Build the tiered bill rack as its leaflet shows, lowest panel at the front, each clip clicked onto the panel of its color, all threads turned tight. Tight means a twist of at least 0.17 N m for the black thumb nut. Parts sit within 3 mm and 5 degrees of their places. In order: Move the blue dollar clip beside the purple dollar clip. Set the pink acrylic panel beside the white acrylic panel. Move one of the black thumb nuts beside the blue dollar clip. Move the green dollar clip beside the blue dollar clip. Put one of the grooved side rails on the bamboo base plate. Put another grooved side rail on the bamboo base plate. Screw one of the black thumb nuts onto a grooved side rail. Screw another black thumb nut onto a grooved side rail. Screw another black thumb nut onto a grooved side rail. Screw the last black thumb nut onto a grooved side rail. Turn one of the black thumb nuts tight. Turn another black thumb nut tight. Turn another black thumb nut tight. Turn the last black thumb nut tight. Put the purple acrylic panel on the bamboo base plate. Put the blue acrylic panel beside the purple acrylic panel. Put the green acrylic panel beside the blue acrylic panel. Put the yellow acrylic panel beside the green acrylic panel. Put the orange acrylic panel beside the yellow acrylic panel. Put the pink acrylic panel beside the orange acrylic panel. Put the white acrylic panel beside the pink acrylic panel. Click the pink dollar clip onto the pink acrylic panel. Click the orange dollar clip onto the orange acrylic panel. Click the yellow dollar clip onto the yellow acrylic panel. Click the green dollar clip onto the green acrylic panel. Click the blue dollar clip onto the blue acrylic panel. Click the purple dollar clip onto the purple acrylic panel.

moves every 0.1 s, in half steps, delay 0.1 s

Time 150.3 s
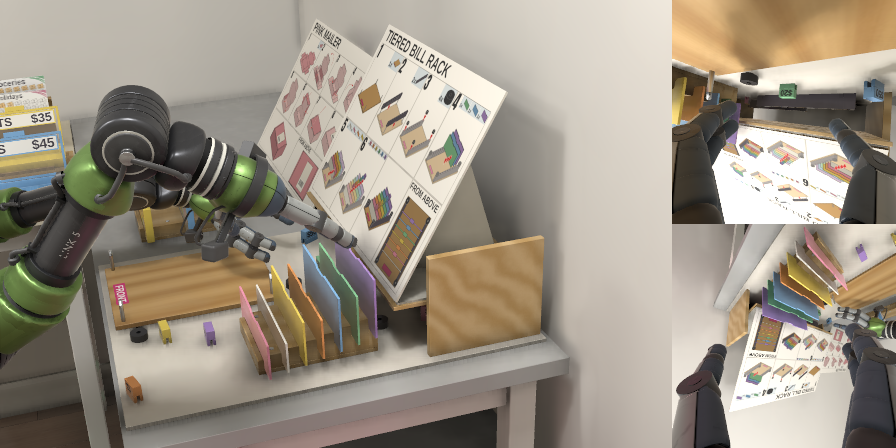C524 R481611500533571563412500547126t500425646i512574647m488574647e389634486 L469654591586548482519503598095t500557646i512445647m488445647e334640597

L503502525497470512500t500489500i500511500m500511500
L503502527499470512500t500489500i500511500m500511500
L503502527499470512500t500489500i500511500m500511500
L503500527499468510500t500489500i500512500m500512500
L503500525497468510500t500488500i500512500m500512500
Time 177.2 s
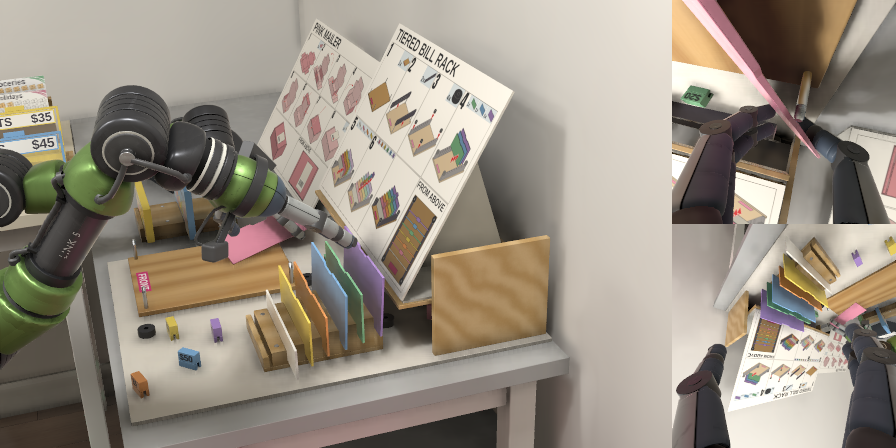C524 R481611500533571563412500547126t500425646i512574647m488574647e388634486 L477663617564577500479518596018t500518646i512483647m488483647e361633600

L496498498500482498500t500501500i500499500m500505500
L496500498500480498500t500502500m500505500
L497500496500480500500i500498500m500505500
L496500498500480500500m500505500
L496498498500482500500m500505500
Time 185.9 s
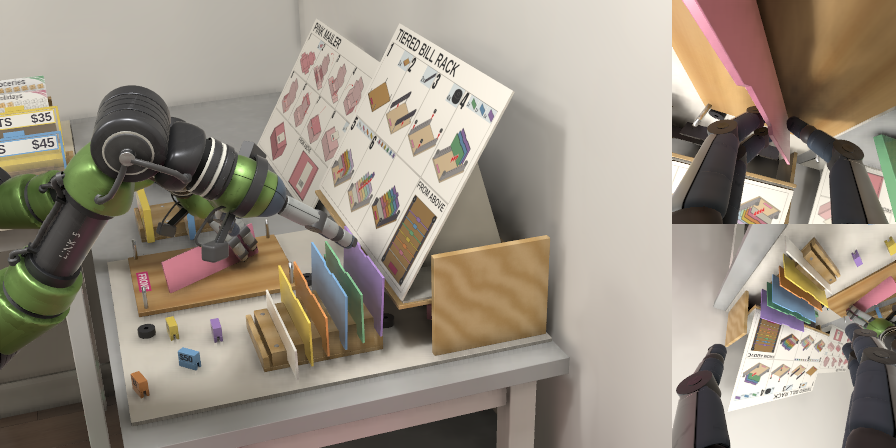C524 R481611500533570563412500547126t500425646i512574647m488574647e389634486 L454662595552584513454515587002t500511643i512489645m488496645e352636592

L475498487505500493500
L479498491503500494500
L485500494502500496500
Lt500498500
L496500500500500498500
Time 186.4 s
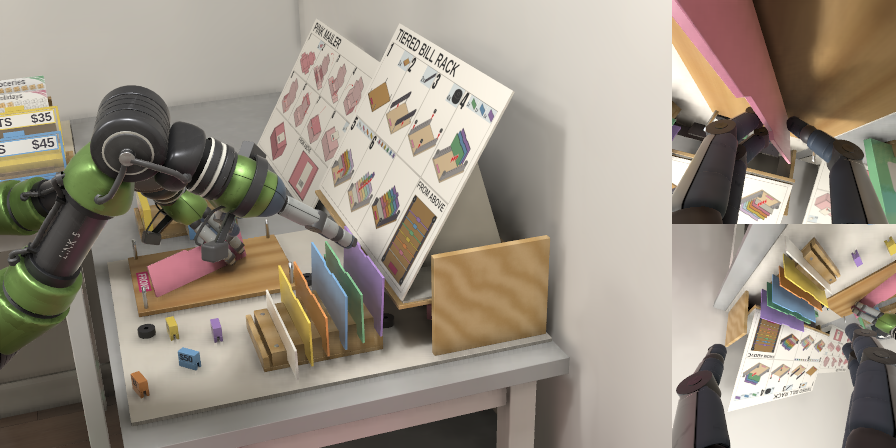C524 R481611500533570563412500547126t500425646i512574647m488574647e389634486 L450662593555582515454515588002t500511643i512489645m488496645e347637592

hold
hold
Li500501501
hold
Lt500499500
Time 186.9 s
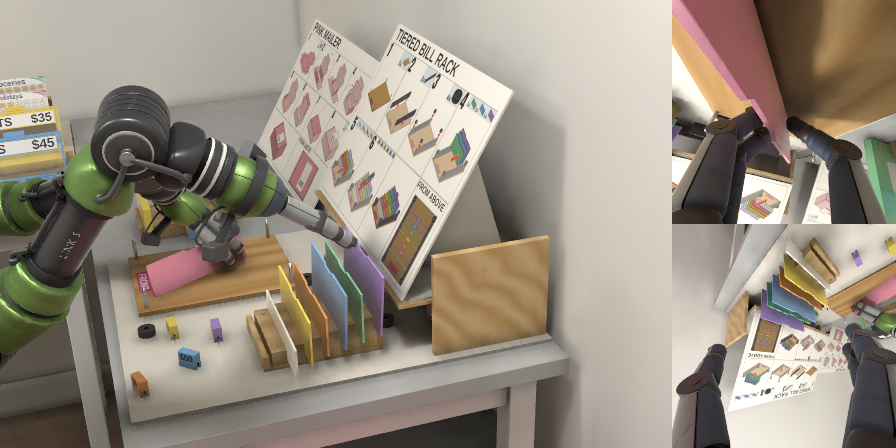C524 R481611500533570563412500547126t500425646i512574647m488574647e389634486 L450662593556582515454515588001t500511644i512489645m488495645e347637592

Li500501500
hold
Lt500499499
Lt500502501m500499500
Lt500496499i500504499m500503499
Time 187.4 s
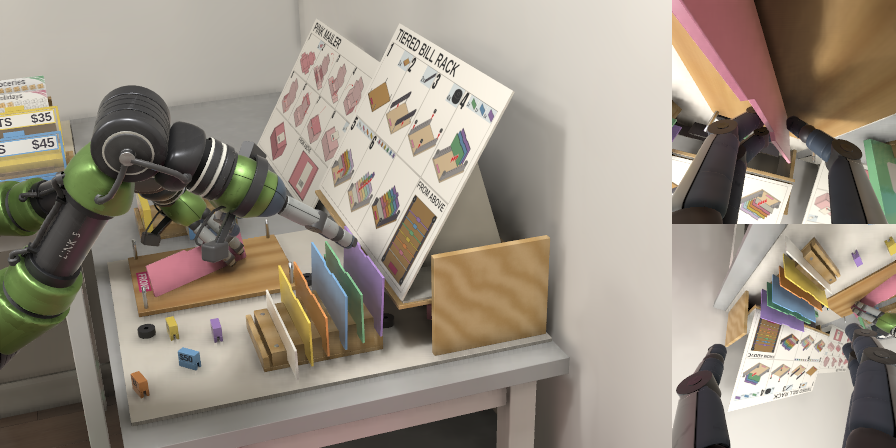C524 R481611500533570563412500547126t500425646i512574647m488574647e389634486 L450662593556582515454515588002t500511644i512489646m488495645e347637592

Lt500490496i500508497m500508497
Lt500487494i500511496m500510496
hold
L503498504502502500500m500510495
L511494507504504500500t500489495m500511495
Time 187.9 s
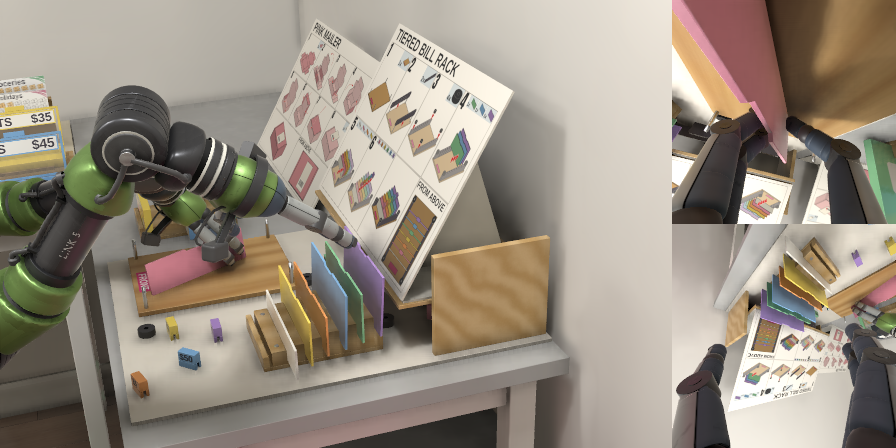C524 R481611500533570563412500547126t500425646i512574647m488574647e389634486 L450662593556582515454515588000t500509643i512492645m488496645e347637592

L522492515506506501500
L534488520508510503500
L543490525508512503500
L549492528510514503500
L553496531510516501500
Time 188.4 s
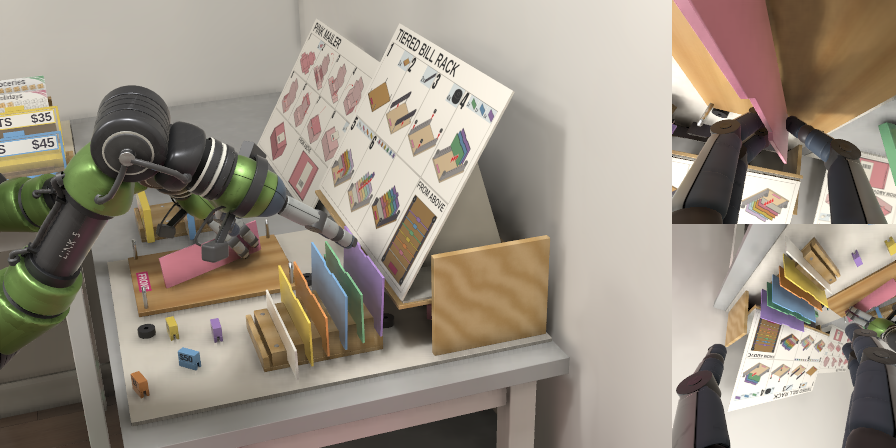C524 R481611500533571563412500547126t500425646i512574647m488574647e389634486 L458660597555582515461509592000t500509643i512492645m488496645e353636592

L556498533512516501500
L556500533512516501500
L558500533512516501500
L553504529512516501500
L549506526512516501500
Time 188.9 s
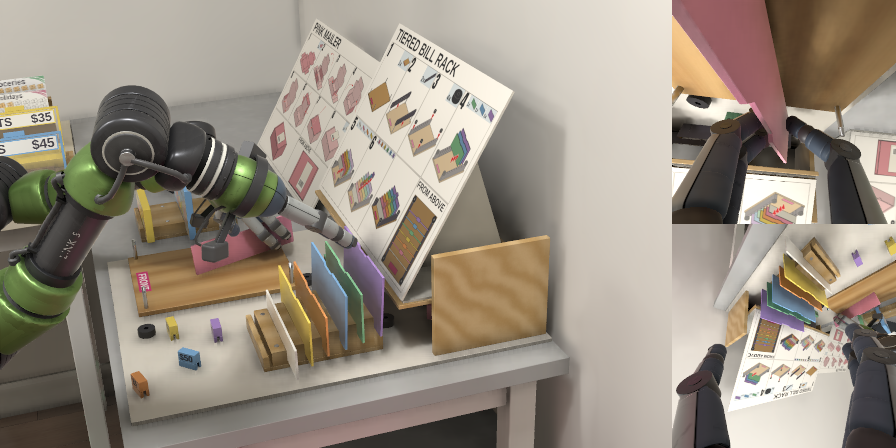C524 R481611500533571563412500547126t500425646i512574647m488574647e388634486 L471661604556582515473500596000t500509643i512492645m488496645e361632593

L540508523510514501500
L532508520508512501500
L520506515506508501500
L511504507
hold
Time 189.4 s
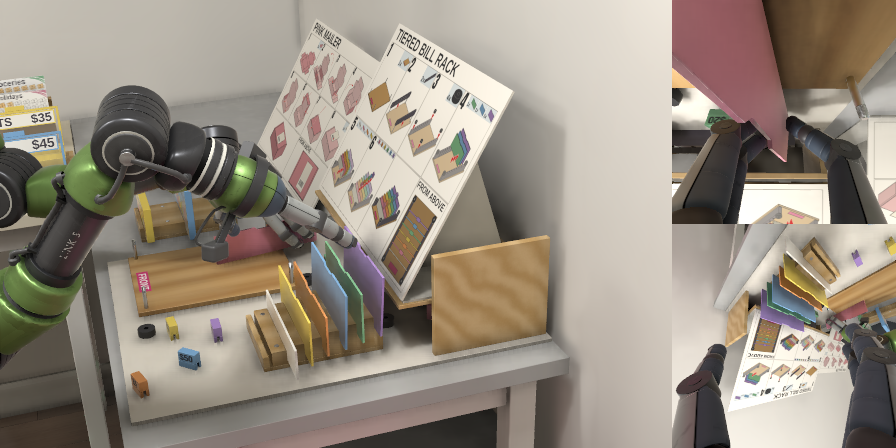C524 R481611500533571563412500547126t500425646i512574647m488574647e388634486 L478663607556582516480494598000t500509643i512492645m488496646e366630593

L498502502
L498500502
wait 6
Li500508497m500512494
hold
L498500502496500498500
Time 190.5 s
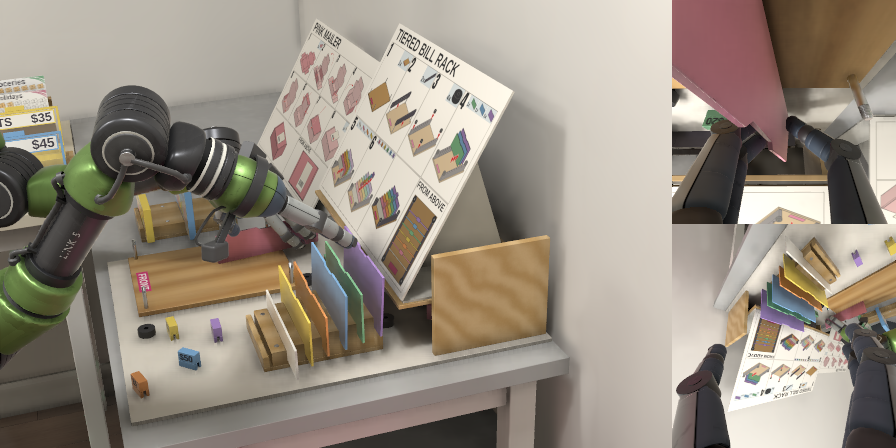C524 R481611500533570563412500547126t500425646i512574647m488574647e388634486 L479663607556581516481494598000t500509643i512492645m488496646e366630593

L496500501494500497500
L496498503490500497500
L496498503491500495500
L498498504491500495500
L498498504493500495500
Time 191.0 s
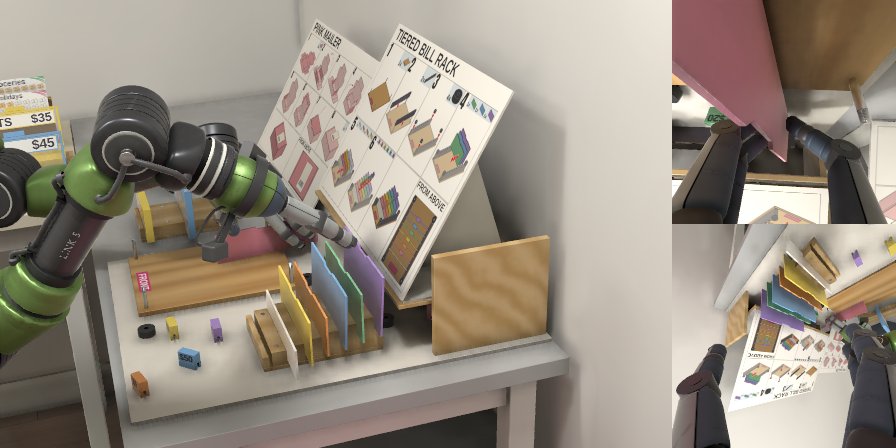C524 R481611500533570563412500547126t500425646i512574647m488574647e388634486 L478663608557581511480500598000t500509643i512492645m488496646e365631594

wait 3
Lt500493497i500505498m500508496
Lt500498499i500501499m500502499
Lt500501500i500499500m500499500
Lt500502500i500498500m500497500
Lt500503500i500497500m500497500
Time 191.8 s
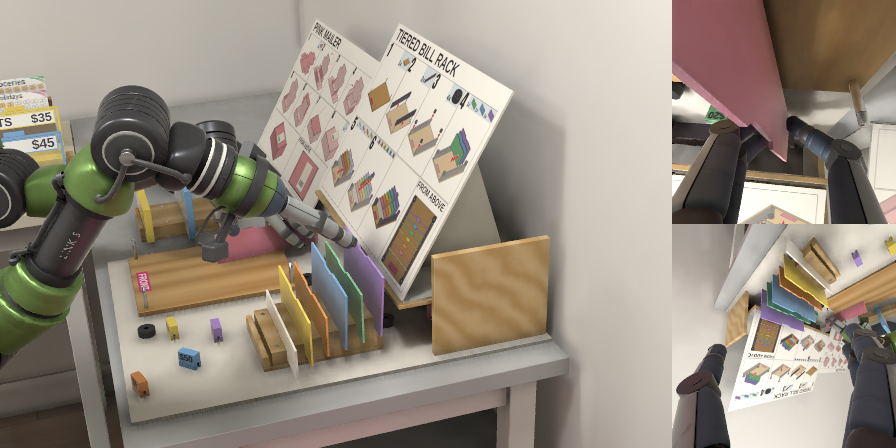C524 R481611500533570563412500547126t500425646i512574647m488574647e388634486 L478663608559580509480503598001t500511644i512491645m488495646e364631595

Lt500505500i500495500m500494500
Lt500506501i500495501m500491500
Lt500504501i500495501
Lt500502501
Lt500501501m500497501
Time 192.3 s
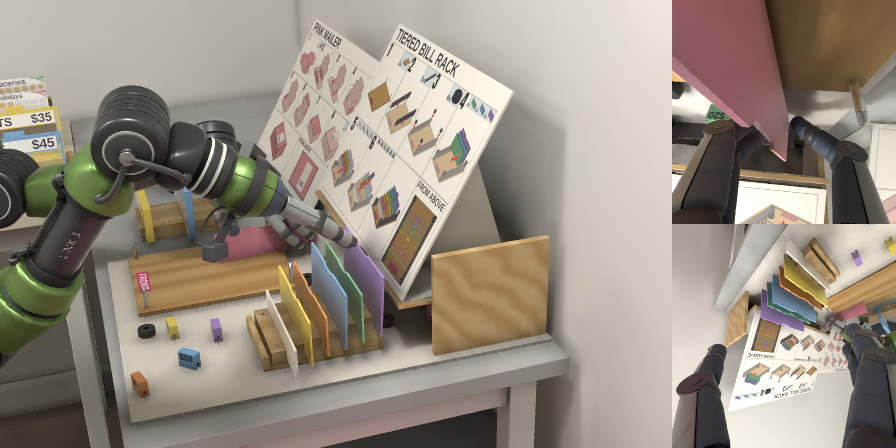C524 R481611500533570563412500547126t500425646i512574647m488574647e388634486 L478663608559580509480503598014t500517644i512485646m488486646e364631595

hold
hold
L498500502498500500500
L496498501496496501500
L494498501494492503500
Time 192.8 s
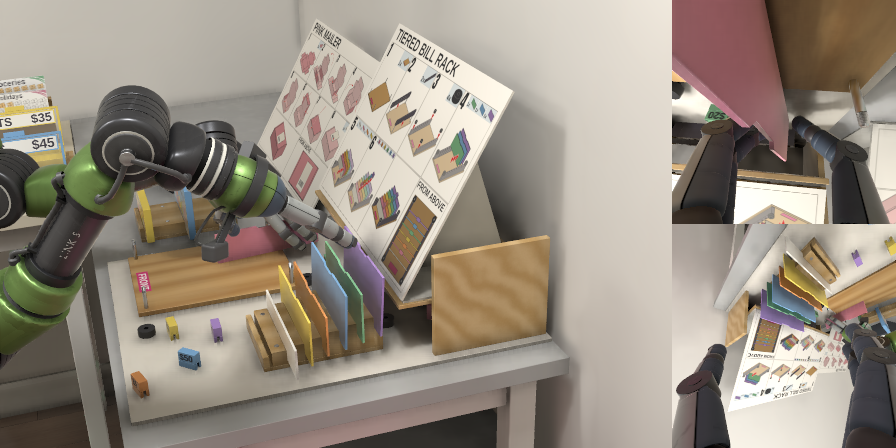C524 R481611500533570563412500547126t500425646i512574647m488574647e388634486 L478663608559580509480503598016t500517645i512484646m488484647e364631595

L494494499489488505500
L492494499485486506500
L492494499485484508500
L492496499485484508500
L494496499487486506500
